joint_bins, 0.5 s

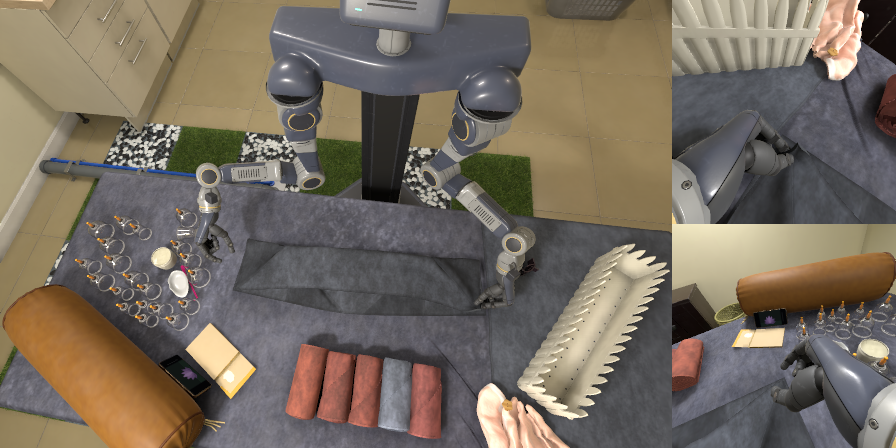R joints 71 7 -5 103 49 -86 1, 383 -431 155, 43 56 -71, 75 -66 -6, 17, tips 15 24 124, 15 69 125, 6 44 74, -10 40 66, -22 39 60. L joints 31 -7 14 96 32 -67 24, 393 344 21, 36 -62 -70, -53 -75 40, 0, tips 14 -39 125, 17 -51 126, 6 -45 63, -10 -43 56, -22 -42 51. Torso joints 479. Camera 653 18 1135, -38 -13 -92, -16 99 -7

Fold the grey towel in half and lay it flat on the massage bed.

128 128 128 128 128 128 128 46 128 128 128 128 128 128 128 128 128 128 128 128 128 128 128 129 131 130 125 129 127 125 1 128 128 128 128 128 128 128 128 128 128 128 128 128 128 128 128
